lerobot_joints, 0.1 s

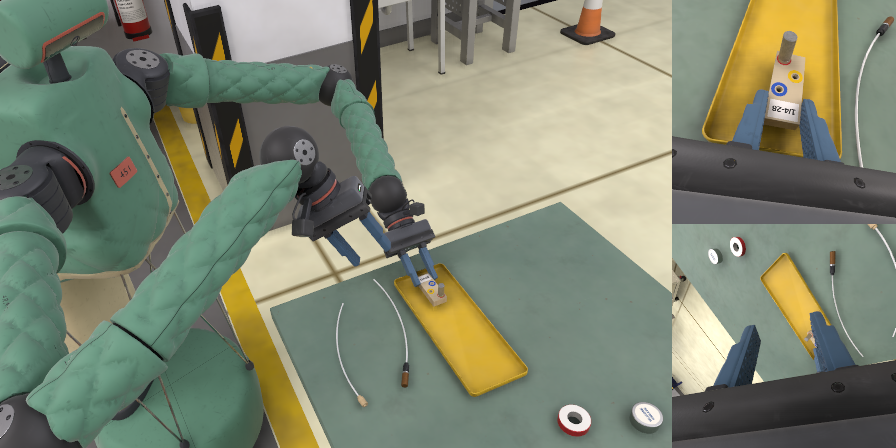R joints 92 59 -73 124 -109 92 146, 723 -269 316, 53 -2 -85, -84 -12 -53, 50. L joints 67 40 -84 109 50 -32 -156, 796 -37 24, 47 -70 -53, -83 -56 0, 31. Torso joints 594. Camera 868 -980 984, -20 74 -64, 98 19 -9
{"right_j1.pos": 91.8, "right_j2.pos": 59.4, "right_j3.pos": -73.1, "right_j4.pos": 124.3, "right_j5.pos": -109.0, "right_j6.pos": 91.5, "right_j7.pos": 145.5, "right_grip.pos": 45, "left_j1.pos": 66.9, "left_j2.pos": 39.9, "left_j3.pos": -83.8, "left_j4.pos": 108.9, "left_j5.pos": 50.2, "left_j6.pos": -31.6, "left_j7.pos": -156.2, "left_grip.pos": 28, "t1.pos": 594.2}

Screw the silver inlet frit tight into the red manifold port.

{"right_j1.pos": 91.8, "right_j2.pos": 59.4, "right_j3.pos": -73.1, "right_j4.pos": 124.3, "right_j5.pos": -109.0, "right_j6.pos": 91.5, "right_j7.pos": 145.5, "right_grip.pos": 45, "left_j1.pos": 66.7, "left_j2.pos": 39.9, "left_j3.pos": -83.7, "left_j4.pos": 108.9, "left_j5.pos": 50.0, "left_j6.pos": -31.5, "left_j7.pos": -156.2, "left_grip.pos": 0, "t1.pos": 594.2}
